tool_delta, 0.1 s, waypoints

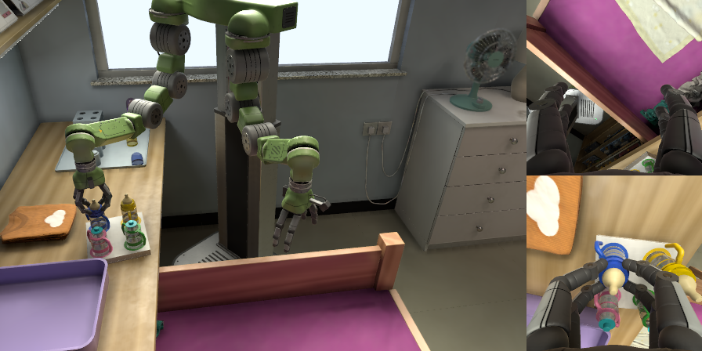R -529 864 1128, 0 100 -1, 88 0 48, 19, tips 20 -16 144, 18 19 145, -18 21 146, -18 -22 146. L 115 782 930, 0 100 0, -58 0 -81, 126, tips 18 74 147, 18 -74 147, -18 -74 147, -18 74 147. Base. Camera 977, 2 54 84, 100 -3 0

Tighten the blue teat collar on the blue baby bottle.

R501502516500501604486t498525486i500459475m500457474r500545474 L501502500500500500500 B500500500
